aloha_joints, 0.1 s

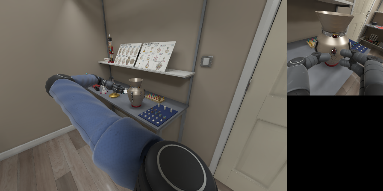R joints 101 18 108 57 7 86 16, 566 -988 925, -88 -30 -37, -34 94 4, 24, tips 0 -24 158, 15 22 160, -15 22 160. Torso joints 432. Base. Head -72 22. Camera 85 -95 1284, 28 -88 -39, -95 -31 0
[1.767, 0.306, 1.877, 0.991, 0.126, 1.503, 0.276, 0.16, 0.000, -0.024, 0.158, 0.015, 0.022, 0.160, -0.015, 0.022, 0.160, 0.432, 0.000, 0.000, 0.000, -1.259, 0.390]

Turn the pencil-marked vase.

[1.767, 0.304, 1.877, 0.990, 0.125, 1.506, 0.276, 0.16, 0.000, -0.024, 0.158, 0.015, 0.022, 0.160, -0.015, 0.022, 0.160, 0.432, 0.000, 0.000, 0.000, -1.258, 0.390]
